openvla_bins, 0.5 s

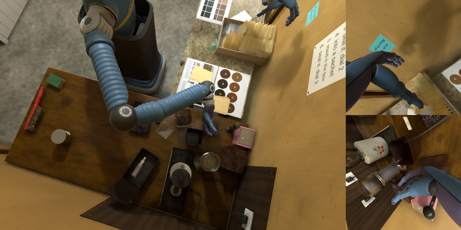R 217 90 1086, 29 85 -43, -12 48 87, 38, tips 14 15 145, 23 67 142, 6 68 142, -11 68 138. L 469 -450 953, -1 22 98, -96 -28 5, 116, tips 15 27 139, 23 -111 142, 6 -111 142, -11 -112 137. Camera 1982, 1 -22 -97

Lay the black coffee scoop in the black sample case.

147 119 139 102 66 107 83 128 128 128 128 128 128 128 128 128 128 128 128 128 128 128 128 128 128 255 128 128 128 128 128 128 128 128 128 128 128 128
